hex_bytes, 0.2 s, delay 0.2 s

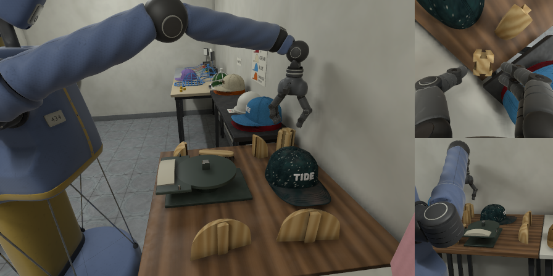R 321 330 851, -1 100 0, -77 -1 64, 69, tips 0 -47 177, 15 45 178, -15 45 178. Base. Camera 469, -1 42 91, 100 3 0

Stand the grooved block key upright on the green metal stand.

8087F39198008008008A4800800800800800800800800800800800800
